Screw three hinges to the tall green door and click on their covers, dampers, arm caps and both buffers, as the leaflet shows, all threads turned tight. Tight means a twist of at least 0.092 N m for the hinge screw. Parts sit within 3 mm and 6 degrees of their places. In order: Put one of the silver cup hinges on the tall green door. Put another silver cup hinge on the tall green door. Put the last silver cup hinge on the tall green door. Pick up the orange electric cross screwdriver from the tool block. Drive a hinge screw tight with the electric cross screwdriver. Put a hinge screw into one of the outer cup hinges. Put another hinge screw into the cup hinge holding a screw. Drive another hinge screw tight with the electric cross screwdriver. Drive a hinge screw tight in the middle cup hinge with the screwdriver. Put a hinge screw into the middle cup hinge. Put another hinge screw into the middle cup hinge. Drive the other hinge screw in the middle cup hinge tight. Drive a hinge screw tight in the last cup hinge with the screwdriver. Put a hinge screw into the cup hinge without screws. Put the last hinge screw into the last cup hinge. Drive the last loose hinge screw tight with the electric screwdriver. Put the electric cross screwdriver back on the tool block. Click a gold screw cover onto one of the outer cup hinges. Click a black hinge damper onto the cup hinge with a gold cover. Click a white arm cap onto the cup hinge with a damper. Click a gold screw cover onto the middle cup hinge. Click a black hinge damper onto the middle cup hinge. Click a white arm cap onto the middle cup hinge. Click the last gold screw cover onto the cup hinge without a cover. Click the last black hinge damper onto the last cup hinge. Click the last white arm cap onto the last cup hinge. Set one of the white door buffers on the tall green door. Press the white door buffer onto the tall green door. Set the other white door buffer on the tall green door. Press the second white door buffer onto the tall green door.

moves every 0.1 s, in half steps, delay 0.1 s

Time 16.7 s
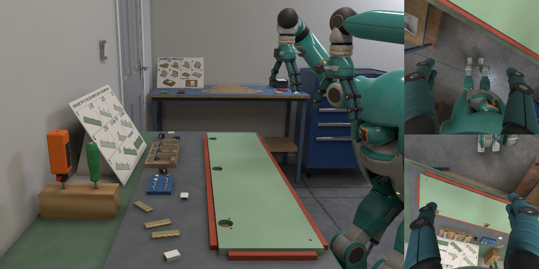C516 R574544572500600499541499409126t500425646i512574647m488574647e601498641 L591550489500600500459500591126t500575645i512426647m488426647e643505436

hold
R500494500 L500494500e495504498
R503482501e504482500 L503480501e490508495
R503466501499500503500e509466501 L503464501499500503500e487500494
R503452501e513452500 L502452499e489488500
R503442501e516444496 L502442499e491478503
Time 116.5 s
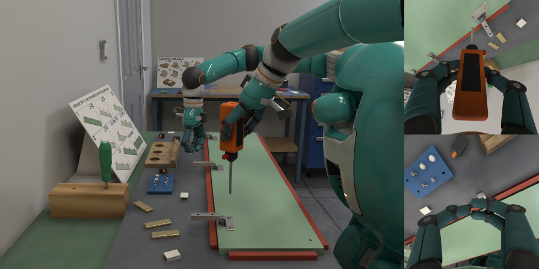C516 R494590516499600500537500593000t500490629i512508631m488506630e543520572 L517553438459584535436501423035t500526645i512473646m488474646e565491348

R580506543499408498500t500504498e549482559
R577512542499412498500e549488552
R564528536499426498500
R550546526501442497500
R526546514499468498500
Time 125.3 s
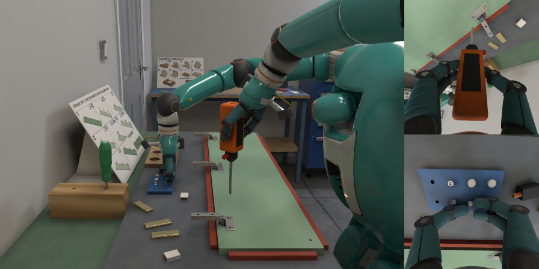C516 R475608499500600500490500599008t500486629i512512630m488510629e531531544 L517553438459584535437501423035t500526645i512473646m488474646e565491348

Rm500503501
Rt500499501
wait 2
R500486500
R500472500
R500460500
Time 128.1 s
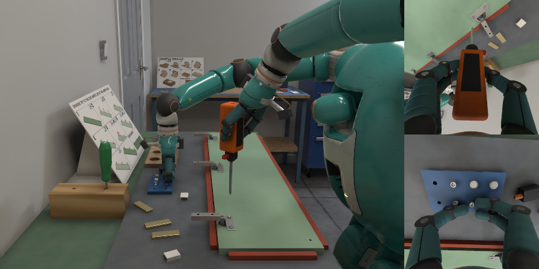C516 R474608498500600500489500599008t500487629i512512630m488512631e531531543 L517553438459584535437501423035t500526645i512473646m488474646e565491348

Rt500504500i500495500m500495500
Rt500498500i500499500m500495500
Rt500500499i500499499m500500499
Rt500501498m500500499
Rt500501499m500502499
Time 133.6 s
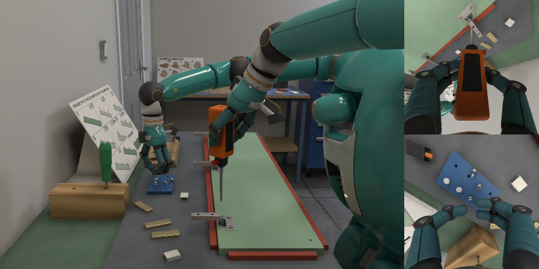C516 R464600490501600500567499426012t500485630i512514630m488514630e528529526 L511553429460585535435501424035t500527645i512474646m488474645e570493343

hold
hold
hold
R501512502499500503500
R501522502
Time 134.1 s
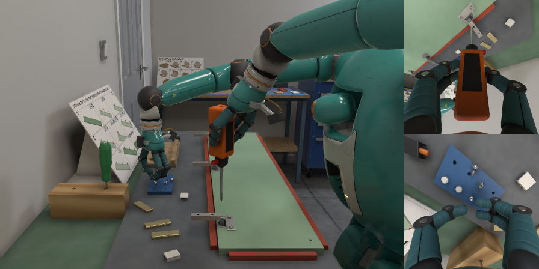C516 R463602490500600500566500425012t500485630i512514630m488514630e529530524 L511553429460584535435501424035t500527645i512474646m488474645e570493343

R501524502
R500518500
R502514499
R500508500
R500504500
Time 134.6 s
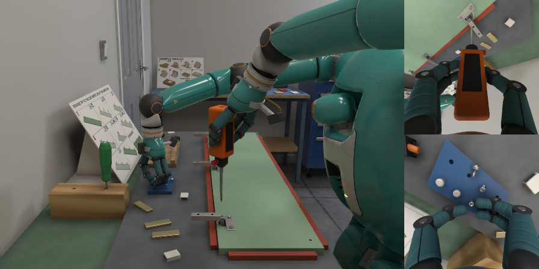C516 R464607490499600500566500425012t500485630i512514630m488514630e529533524 L511553429460585535435501424035t500527645i512474646m488474645e570493343

hold
R500500500
hold
Rt500505500i500496500m500496500
Rt500506500
Ri500495500m500496500
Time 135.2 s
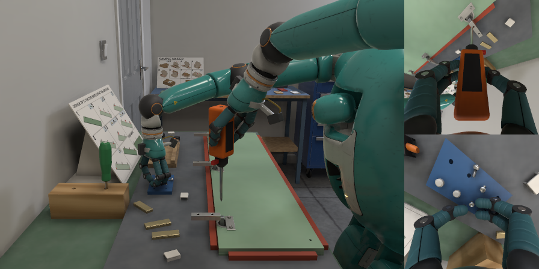C516 R464608490499600500566500425009t500487630i512513630m488513630e529533523 L511553429460584535435501424035t500527645i512474646m488474645e570493343

Rt500504500i500495500m500495500
Rt500503500i500495500
Rt500498500i500501500m500495500
Rt500500499i500499499m500501500
Rt500502498i500498498m500500499
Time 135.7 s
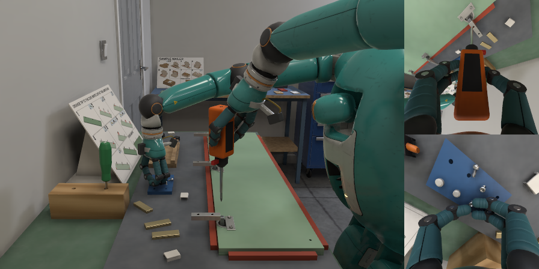C516 R464608490499600500566500425001t500490630i512509631m488506630e529533523 L511553429460584535435501424035t500527645i512474646m488474645e570493343

Rm500500499
Ri500497499
Rt500502499
hold
Rm500499500
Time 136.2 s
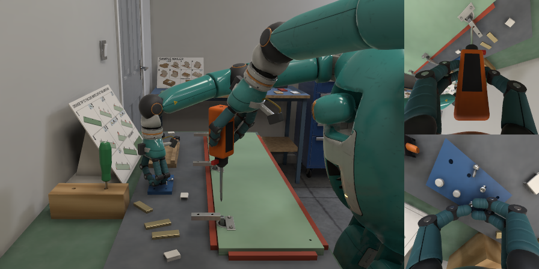C516 R464608490499600500566500425000t500491629i512509631m488507629e529533523 L511553429460585535435501424035t500527645i512474646m488474645e570493343

hold
R500494500
R500490500
R500488500
R500488500
R500486500
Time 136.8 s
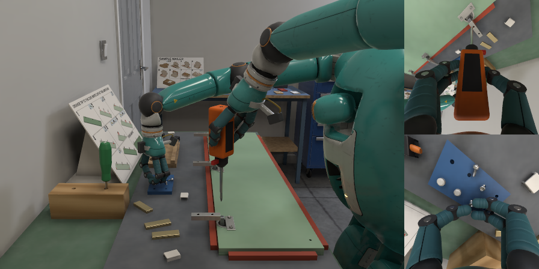C516 R464606490499600500566500425000t500491629i512509631m488506629e529532524 L511553429460584535435501424035t500527645i512474646m488474645e570493343

R500484500
hold
R500496500
hold
Rt500502499i500496498
R503498501500498500500
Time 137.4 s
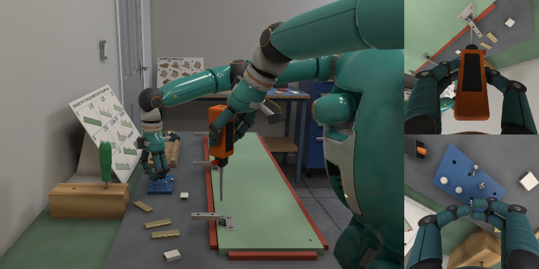C516 R463603490499600500566500425000t500491629i512509631m488506629e529531525 L511553429460585535435501424035t500527645i512474646m488474645e570493343

R508482504500494500500
R515466507500490500500
R538464516499474498500
R562470524499458498500
R578476533500448500500
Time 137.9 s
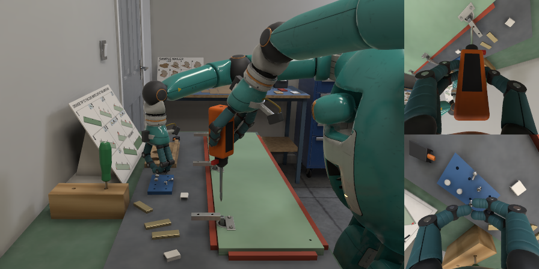C516 R468597491499600500574500432000t500491629i512509631m488506629e529527534 L511553429460584535435501424035t500527645i512474646m488474645e570493343

R592480536499438498500e524468600
R602486539499432498500
R604490540499430498500
R605498542501430497500
R602502541501430497500
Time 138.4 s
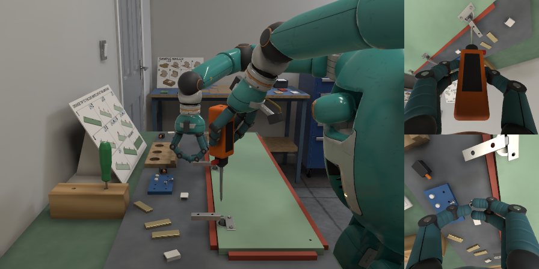C516 R493592501499600499599501484000t500491629i512509630m488506629e536519561 L511553429460584535435501424035t500527645i512474646m488474645e570493343

R595510538501434497500
R583524534501442497500
R560536523499460498500
R527542509499482498500
R505532502
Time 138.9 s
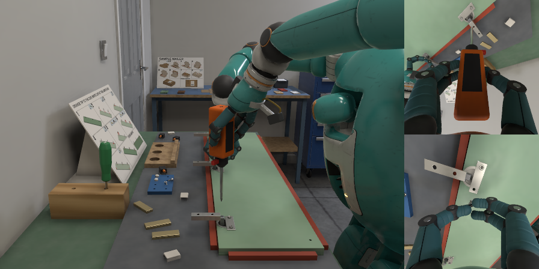C516 R516597510499600500593501538000t500491629i512509630m488506629e546519576 L511553429460584535435501424035t500527645i512474646m488474645e570493343

R500516500
hold
R500500500
hold
R496502506499500498500
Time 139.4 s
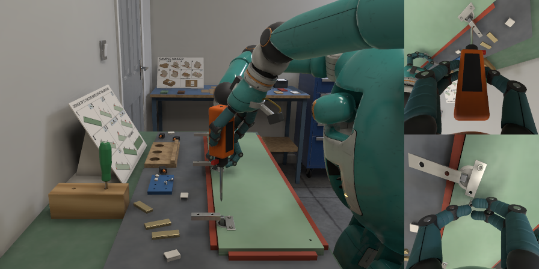C516 R517601510500600500592500539000t500491629i512509630m488506629e545521576 L511553429460584535435501424035t500527645i512474646m488474645e570493343

R490506519498500494500
R489508521
R495506510
R499504503
R500504500
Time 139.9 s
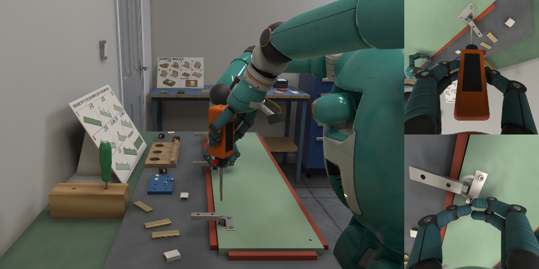C516 R515603513502600499592498540000t500491629i512509630m488506629e546522577 L511553429460585535435501424035t500527645i512474646m488474645e570493343

R500504500
R500504500
R500506500
R500506500 Lt500468486
R502506499
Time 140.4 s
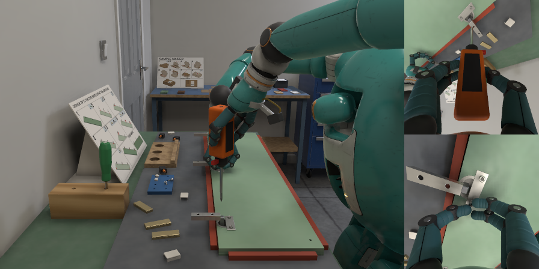C516 R515604513502600499592498539000t500491629i512509631m488506629e546522577 L511553429460585535435501424035t500527645i512474646m488474645e570493343

Re497494497
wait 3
Rt500501500i500498499
Rt500501500i500499500
Rt500498500i500502500m500502500
Rt500497500i500503500m500503500
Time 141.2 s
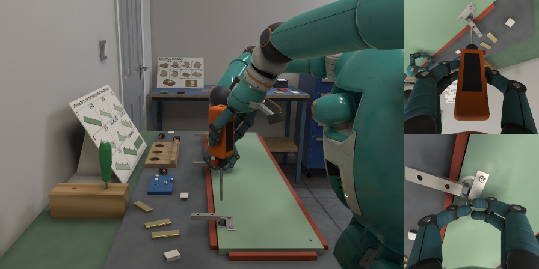C516 R515605513502600499592498539000t500491629i512509631m488506629e546522577 L511553429460585535435501424035t500526645i512474646m488474645e570493343

Rt500495500i500505500m500505500
Rt500493501i500506500m500507500
Rt500492502m500507501
R497498499500500500500t500492502
Rt500491503
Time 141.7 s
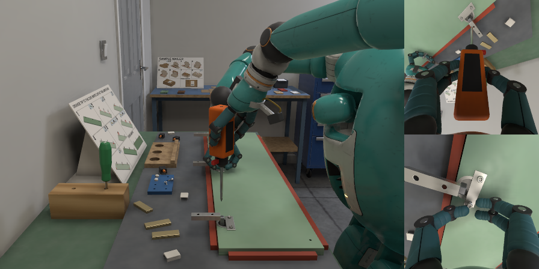C516 R516605514503600499592498539010t500487627i512515631m488513630e546522577 L511553430460584535435501424035t500526645i512474646m488474645e570493343

hold
Rt500491504
R492498496
Rt500491505
Rt500491505
Rt500490505
R492488495t500490505 L499494509
R492470496 L500486523500502500500e485488516
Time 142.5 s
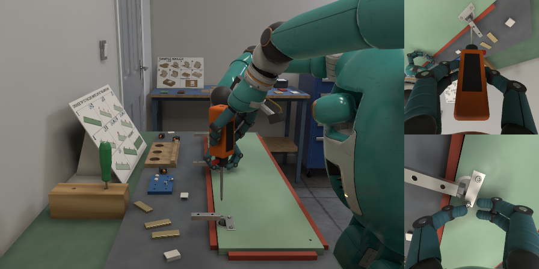C516 R516605514503600499592498539017t500481630i512516631m488515630e546522577 L511553430460585535435501424035t500526645i512474646m488474645e570493343

R497450503t500502500 L502482546500506500500e470486528
R498428507t500507498 L504486575500508500500e448488545
R498432530t500507497i500499499m500499500 L505494594500508500500e434488563
R498456569t500509495i500495497m500496498 L504496603500510500500e431488572
R497476595t500502498i500498499m500499500 L504498605501512502500e437490577
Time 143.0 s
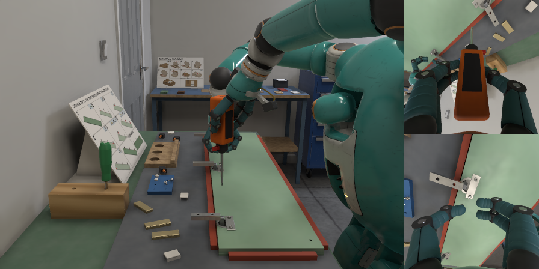C516 R515590518502600499592498540016t500482630i512515630m488515630e549514580 L512550448462585537430501428035t500526645i512474646m488474645e559490353

R498488605t500506497i500495498m500496498 L505502607501510502500e439496582
R496490604t500499501i500501501m500501501 L506500604500510500500e445496588
R496498606t500502500i500499500m500498500 L506506602500510500500e450500591
R494500606t500498502i500503502m500502502 L504508603500510500500e457502591
R496500606m500502501 L504508605502512499500e464506592
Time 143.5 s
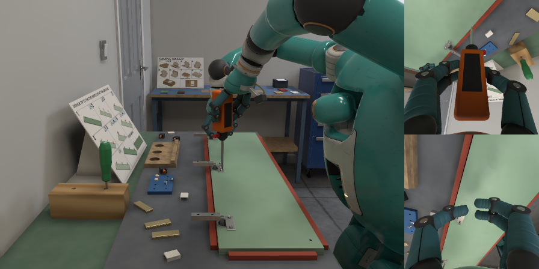C516 R514587547503600499592498539009t500486628i512512629m488512630e566509593 L514552477466585541424500436035t500526645i512474646m488474645e543489377

R496500604i500502501 L504508605503512501500e471508594
R497500597 L506512602501510502500e477512594
R496500582 L504520599500510500500e481518592
R497500561 L505524594500510500500
R499500537 L503528573501508502500
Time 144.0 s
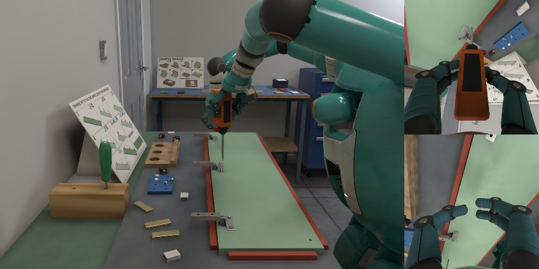C516 R514587573503600499592498539012t500485629i512514630m488514631e578506599 L516556505471585544417500444035t500526645i512474646m488474645e536492404

L501528544
R501498502 L500522517
L501510504
hold
hold
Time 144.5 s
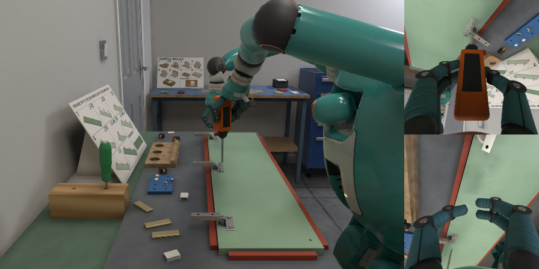C516 R514587576503600499592498540012t500485629i512514630m488514631e579506600 L516562514471585545416500446035t500526645i512474646m488474645e534497415

hold
L497506499
L497514499499498503500
L498516501
L501514502499500503500
L500512500
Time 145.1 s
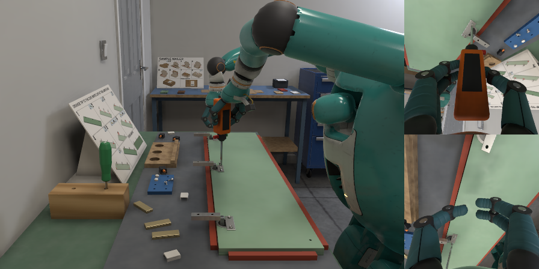C516 R514587576503600499592498539012t500485629i512514630m488514631e579506600 L516565514470585544416499445035t500526645i512474646m488474645e534498415

L502510499
L501512497
L501514497
hold
L499514498
